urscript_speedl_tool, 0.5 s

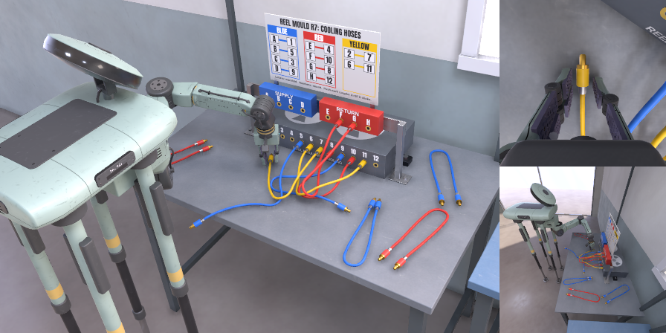R -54 1185 1620, 2 98 20, 99 0 -12, 30. Base. Camera 1210, -7 60 80, 99 11 0

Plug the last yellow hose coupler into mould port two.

speedl(in_tool([-0.001, -0.001, 0.003, 0.00, 0.00, 0.00]), a=5)
rq_move(254)
set_base([0.000, 0.000, 0.000])
